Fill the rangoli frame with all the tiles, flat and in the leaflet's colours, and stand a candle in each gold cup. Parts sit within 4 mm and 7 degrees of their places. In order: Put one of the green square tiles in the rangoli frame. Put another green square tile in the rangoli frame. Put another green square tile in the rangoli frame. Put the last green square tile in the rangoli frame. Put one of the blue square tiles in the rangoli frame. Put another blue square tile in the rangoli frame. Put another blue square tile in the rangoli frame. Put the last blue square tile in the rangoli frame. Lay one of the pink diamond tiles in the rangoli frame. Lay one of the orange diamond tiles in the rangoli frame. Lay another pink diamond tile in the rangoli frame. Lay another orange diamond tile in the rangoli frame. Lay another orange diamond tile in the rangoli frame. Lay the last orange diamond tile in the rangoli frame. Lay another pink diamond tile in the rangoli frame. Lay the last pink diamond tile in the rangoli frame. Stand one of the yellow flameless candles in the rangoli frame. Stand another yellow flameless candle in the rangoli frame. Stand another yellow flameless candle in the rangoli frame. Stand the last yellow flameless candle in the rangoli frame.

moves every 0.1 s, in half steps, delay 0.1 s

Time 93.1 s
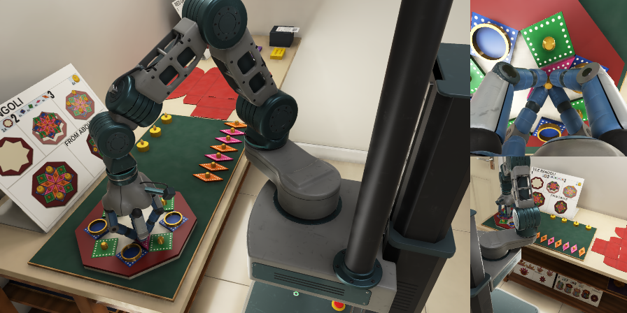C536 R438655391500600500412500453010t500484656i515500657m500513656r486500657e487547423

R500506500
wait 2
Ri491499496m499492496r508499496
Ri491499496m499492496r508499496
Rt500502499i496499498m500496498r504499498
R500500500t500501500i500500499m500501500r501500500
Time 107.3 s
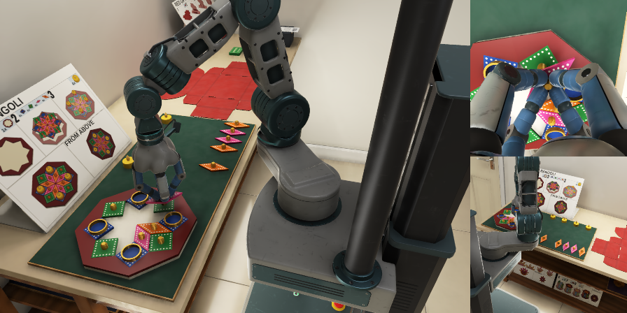C536 R447650413501600500539500408011t500485657i515500657m500514657r485500657e501544435

R478524463499482501500e469516480
R489518480499490501500
hold
hold
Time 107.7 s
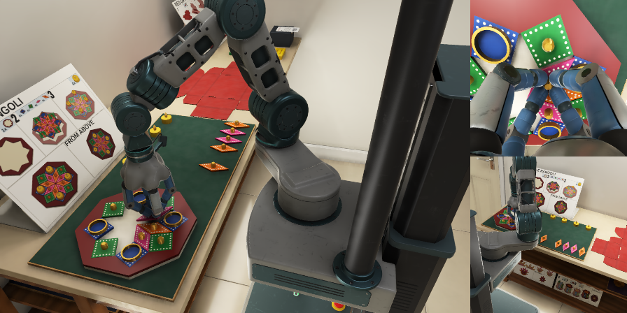C536 R443654408500600500547500411011t500485657i515500657m500514657r485500657e496546432

hold
hold
R500506500
R503512500500498500500
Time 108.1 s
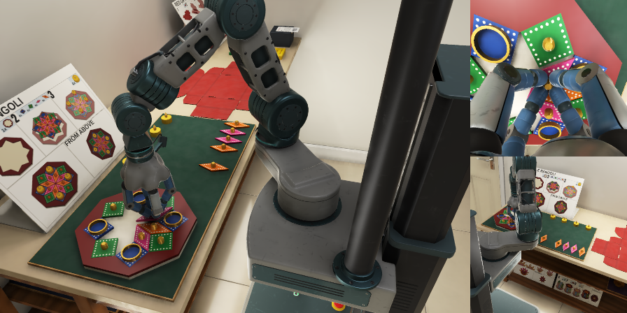C536 R443654408500600500546500411011t500485657i515500657m500514657r485500657e496546432

R503512500
R500508500t500505497i492499496r507499496
hold
R500502500
